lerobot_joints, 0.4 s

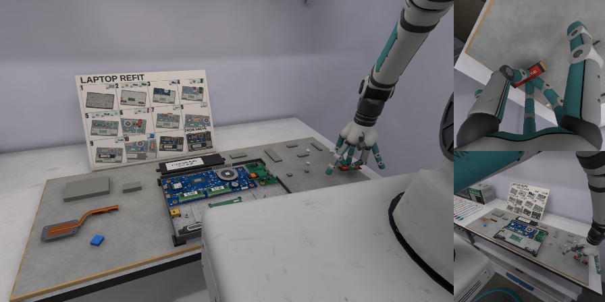R joints 37 57 85 0 37 -33, 535 -357 51, 0 0 -100, 100 -8 0, 11, tips 0 -13 146, 91 -30 144, 7 11 146, -8 11 146, -99 -32 140. Torso joints 778. Base. Camera -2 248 501, 81 -27 -52, -29 -96 5
{"j1.pos": 37.0, "j2.pos": 57.4, "j3.pos": 85.4, "j4.pos": 0.1, "j5.pos": 37.2, "j6.pos": -32.7, "grip.pos": 7, "thumb_x.pos": 0.0, "thumb_y.pos": -13.1, "thumb_z.pos": 145.7, "index_x.pos": 90.8, "index_y.pos": -29.8, "index_z.pos": 144.5, "middle_x.pos": 7.3, "middle_y.pos": 11.3, "middle_z.pos": 145.6, "ring_x.pos": -7.6, "ring_y.pos": 11.4, "ring_z.pos": 145.5, "little_x.pos": -99.2, "little_y.pos": -32.2, "little_z.pos": 140.5, "t1.pos": 778.2, "forward.pos": 0.0, "left.pos": 0.0, "turn_left.pos": 0.0}

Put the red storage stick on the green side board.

{"j1.pos": 37.0, "j2.pos": 57.2, "j3.pos": 85.4, "j4.pos": 0.1, "j5.pos": 37.6, "j6.pos": -32.7, "grip.pos": 0, "thumb_x.pos": 0.0, "thumb_y.pos": -7.6, "thumb_z.pos": 142.1, "index_x.pos": 89.7, "index_y.pos": -29.3, "index_z.pos": 145.0, "middle_x.pos": 4.5, "middle_y.pos": 5.8, "middle_z.pos": 142.4, "ring_x.pos": -5.2, "ring_y.pos": 6.6, "ring_z.pos": 143.1, "little_x.pos": -100.9, "little_y.pos": -32.9, "little_z.pos": 139.6, "t1.pos": 778.3, "forward.pos": 0.0, "left.pos": -0.2, "turn_left.pos": 0.0}
